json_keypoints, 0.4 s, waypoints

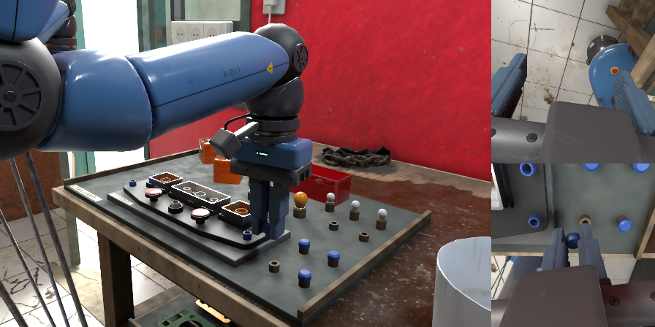R 304 -226 71, 0 -1 -100, 13 -99 1, 15. L 405 444 145, 0 0 -100, 0 -100 0, 94. Base. Camera -122 -510 320, 76 58 -30, 61 -79 3
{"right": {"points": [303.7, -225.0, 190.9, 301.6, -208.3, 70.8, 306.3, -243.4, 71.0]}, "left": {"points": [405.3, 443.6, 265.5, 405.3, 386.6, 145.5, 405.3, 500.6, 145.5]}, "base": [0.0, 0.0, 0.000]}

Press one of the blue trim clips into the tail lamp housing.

{"right": {"points": [314.2, -184.0, 186.4, 311.9, -174.4, 66.4, 317.1, -194.1, 66.5]}, "left": {"points": [405.4, 443.6, 265.5, 405.4, 386.6, 145.5, 405.4, 500.6, 145.5]}}
